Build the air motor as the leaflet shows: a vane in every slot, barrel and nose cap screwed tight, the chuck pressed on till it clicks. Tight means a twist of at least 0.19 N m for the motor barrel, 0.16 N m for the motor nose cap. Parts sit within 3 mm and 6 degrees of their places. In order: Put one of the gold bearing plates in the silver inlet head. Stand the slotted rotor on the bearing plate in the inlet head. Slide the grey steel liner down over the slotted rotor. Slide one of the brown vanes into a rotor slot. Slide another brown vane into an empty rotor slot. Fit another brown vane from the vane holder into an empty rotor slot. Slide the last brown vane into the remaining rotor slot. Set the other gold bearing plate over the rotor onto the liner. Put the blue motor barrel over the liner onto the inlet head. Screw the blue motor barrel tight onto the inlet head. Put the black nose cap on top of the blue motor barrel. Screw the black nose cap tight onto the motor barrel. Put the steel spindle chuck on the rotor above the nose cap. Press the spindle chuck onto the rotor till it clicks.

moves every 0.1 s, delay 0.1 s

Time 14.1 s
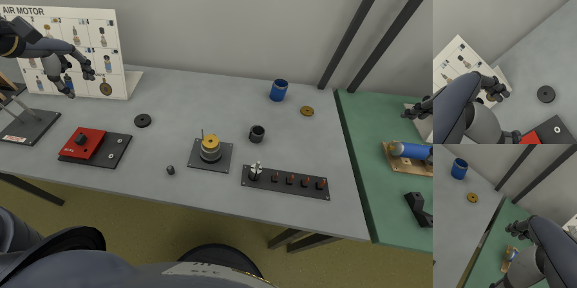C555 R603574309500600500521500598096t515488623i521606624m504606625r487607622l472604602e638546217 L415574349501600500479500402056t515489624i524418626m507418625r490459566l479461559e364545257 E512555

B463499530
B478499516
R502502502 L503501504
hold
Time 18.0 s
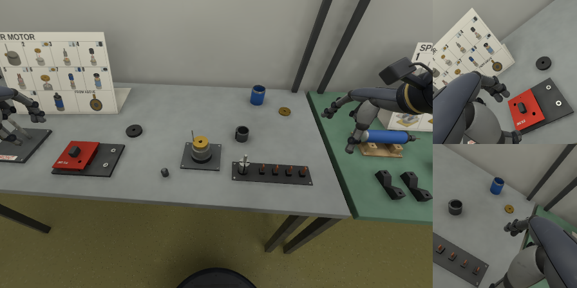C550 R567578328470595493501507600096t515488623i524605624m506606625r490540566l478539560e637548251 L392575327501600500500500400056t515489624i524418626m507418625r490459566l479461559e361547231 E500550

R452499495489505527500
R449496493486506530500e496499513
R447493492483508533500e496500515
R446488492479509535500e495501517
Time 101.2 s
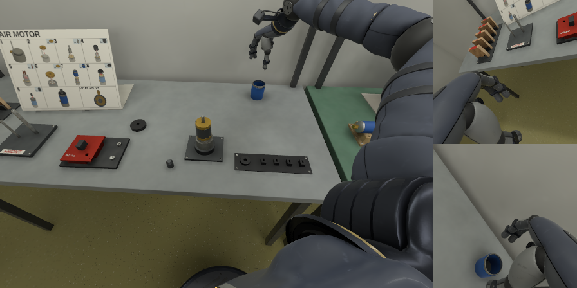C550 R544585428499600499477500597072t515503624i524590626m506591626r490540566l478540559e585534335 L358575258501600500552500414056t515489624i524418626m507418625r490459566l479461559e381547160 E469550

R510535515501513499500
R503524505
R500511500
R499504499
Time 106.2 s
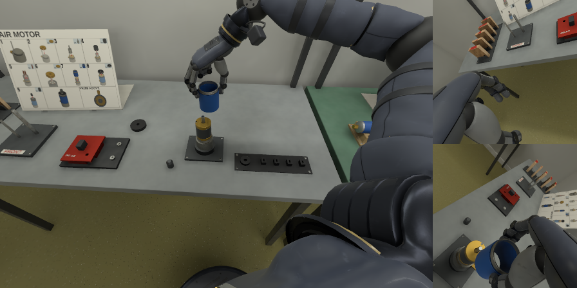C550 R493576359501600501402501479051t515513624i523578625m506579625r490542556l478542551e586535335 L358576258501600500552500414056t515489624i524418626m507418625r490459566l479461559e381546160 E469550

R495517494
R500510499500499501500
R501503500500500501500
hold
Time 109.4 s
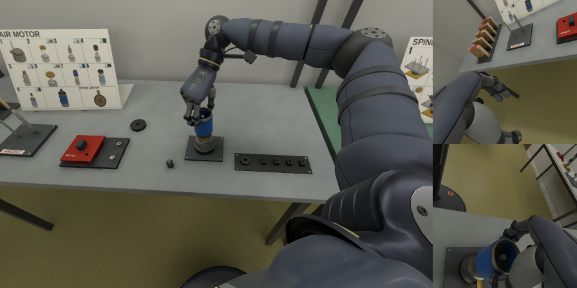C550 R490593356500600500447500415051t515513624i524578625m506579626r490543556l478542551e569541343 L358575258501600500552500414056t515489624i524418626m507418625r490459566l479461559e381547160 E469550

R500504500500485500500
R500505499500484500500
R500505500500485500500
R501505500500485500500
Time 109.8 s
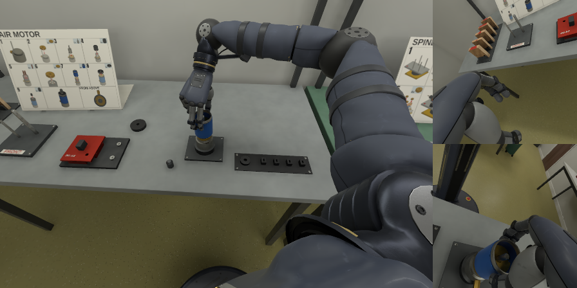C550 R490596356500600500467500405051t515513624i524578625m506579626r490543556l478542551e563542344 L358575258501600500552500414056t515489624i524418626m507418625r490459566l479461559e381547160 E469550

R501504500500485500500
R500504500500485499500
R500505500500485499500e486500502
R500505500500485500500e486498502
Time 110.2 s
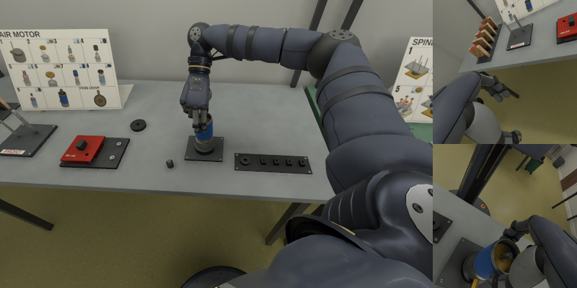C550 R491598356501600500490500401051t515513624i524578625m506579626r490543556l478542551e557543346 L358575258501600500552500414056t515489624i524418626m507418625r490459566l479461559e381546160 E469550

R500505500500484500500
R501505499500485500500
R501504499500487500500
R500503500500488500500
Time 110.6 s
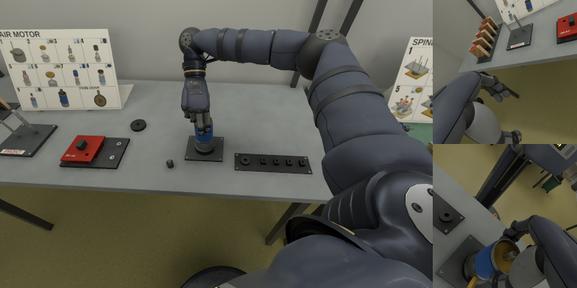C550 R491600356500600500512500401051t515513624i523578625m506579626r490543556l478542551e553544346 L358575258501600500552500414056t515489624i524418626m507418625r490459566l479461559e381546160 E469550

R500502500500490500500
R501502500500493500500
hold
hold
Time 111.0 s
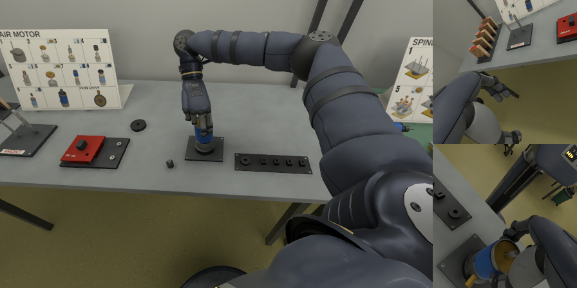C550 R491601356500600500522500403051t515513624i523578625m506579625r490543556l478542551e551544347 L358575258501600500552500414056t515489624i524418626m507418625r490459566l479461559e381546160 E469550

hold
R500500500501515500500
R500500499501531500500e523499498
R500500499500545501500
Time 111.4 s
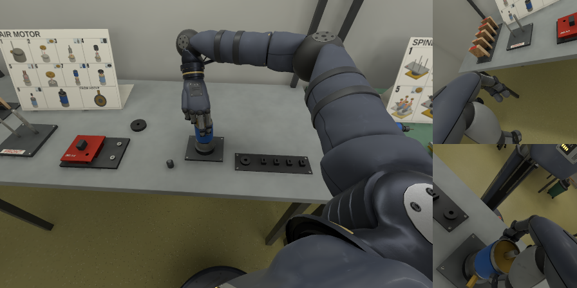C550 R491601356500600501500501400051t515513624i524578625m506579625r490543556l478542551e555544346 L358575258501600500552500414056t515489624i524418626m507418625r490459566l479461559e381546160 E469550

R500500500500554500500t500523496m500490498e547500491
R500500500500559500500
R500500500501559501500e552496483
R499500500501558501500
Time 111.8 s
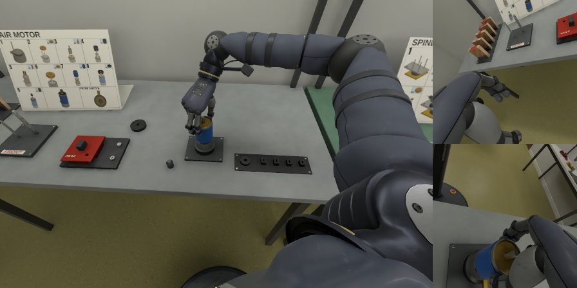C550 R490601356501600500426501432051t513513624i524578625m507579625r490543556l478542551e575544341 L358576258501600500552500414056t515489624i524418626m507418625r490459566l479461559e381546160 E469550

R499500501501555501500t503523496m500489498e539491481
R499500501500549501500e528488484
R499500501500541501500
R500500500500537500500
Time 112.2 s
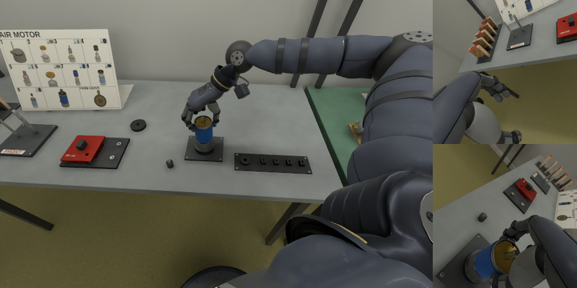C550 R490601356500600500400500498051t514513624i524578625m507579626r490543556l478542551e588540334 L358575258501600500552500414056t515489624i524418626m507418625r490459566l479461559e381547160 E469550

R500500500500536500500
R500500500500535500500e502499498
R500500500500535500500e500506501
R500500501500537500500
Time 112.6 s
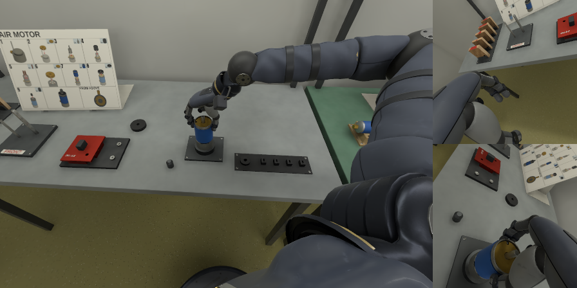C550 R490601356500600500412500548051t514513624i524578625m507579626r490543556l478542551e590539333 L358575258501600500552500414056t515489624i524418626m507418625r490459566l479461559e381546160 E469550

R500500501500541499500
R500500501500544499500
R500501501500549500500t503523497
R500501501500555500500e453491520
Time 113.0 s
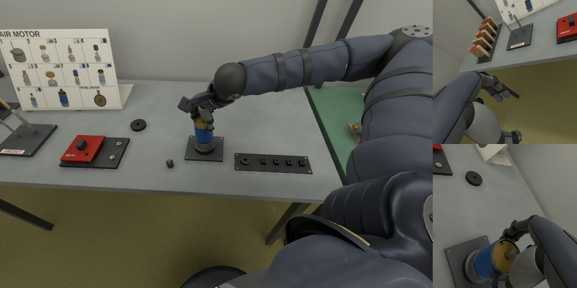C550 R490601356500600500459500591051t514513624i524578625m507579626r490543556l478542551e580538338 L358575258501600500552500414056t515489624i524418626m507418625r490459566l479461559e381547160 E469550

R500500501500559499500
R500501501499560499500e440492515
R500501500499560499500e444492510
R501501500500560499500e444478502
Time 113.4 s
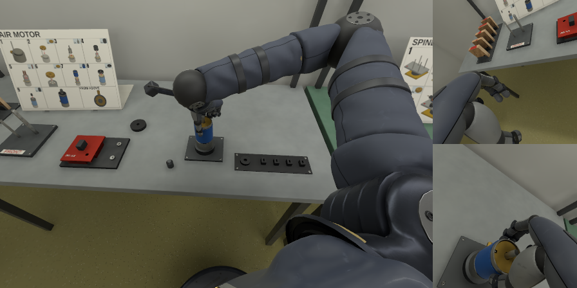C550 R490601357499600500544501590051t515513625i524578625m507579626r490543556l478542551e557535345 L358575258501600500552500414056t515489624i524418626m507418625r490459566l479461559e381547160 E469550

R501501500500560499500e448470496
R501501500499560499500e457477494
R501500500499553499500e470490496
R500501499499538499500e478490495
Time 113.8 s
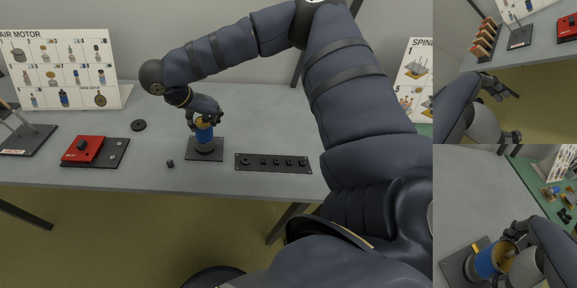C550 R491601357500600500596500527051t515513625i524578625m507579626r490543556l478542551e540526343 L358575258501600500552500414056t515489624i524418626m507418625r490459566l479461559e381547160 E469550

R500501499499527500500e474468485
R501500500500519501500e474463481
R500500500500510500500
hold
